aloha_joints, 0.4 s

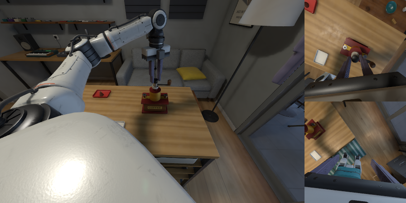R joints 153 10 -116 76 -29 99 -124, 370 -40 435, 0 0 -100, 0 -100 0, 128. L joints 101 62 -82 84 93 -108 102, 481 416 223, 0 0 -100, 98 -17 0, 35. Torso joints 392. Base. Head 47 42. Camera 127 61 508, 51 54 -67, 73 -68 0
[1.758, 1.081, -1.436, 1.458, 1.624, -1.881, 1.787, 0.27, 2.671, 0.174, -2.018, 1.318, -0.502, 1.736, -2.167, 1.00, 0.392, 0.000, 0.000, 0.000, 0.821, 0.732]

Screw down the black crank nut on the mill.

[1.784, 1.081, -1.473, 1.456, 1.637, -1.869, 2.083, 0.00, 2.670, 0.173, -2.019, 1.316, -0.503, 1.736, -2.168, 1.00, 0.392, 0.000, 0.000, 0.000, 0.821, 0.732]
